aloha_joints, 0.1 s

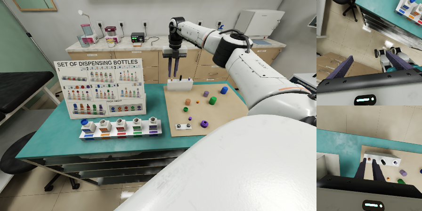R joints 96 44 -91 39 -90 95 -152, 584 -484 127, 0 -1 -100, -54 -84 0, 23. L joints 122 71 -90 121 115 -110 55, 330 310 250, 0 0 -100, 0 -100 0, 128. Torso joints 371. Base. Head -36 46. Camera 135 -47 482, 56 -41 -72, -59 -81 0
[2.122, 1.235, -1.569, 2.107, 2.013, -1.915, 0.952, 1.00, 1.672, 0.761, -1.592, 0.687, -1.567, 1.657, -2.648, 0.18, 0.371, 0.000, 0.000, 0.000, -0.627, 0.803]

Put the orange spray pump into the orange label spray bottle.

[2.122, 1.235, -1.569, 2.107, 2.012, -1.915, 0.952, 1.00, 1.641, 0.773, -1.590, 0.709, -1.564, 1.627, -2.636, 0.18, 0.371, 0.000, 0.000, 0.000, -0.627, 0.803]
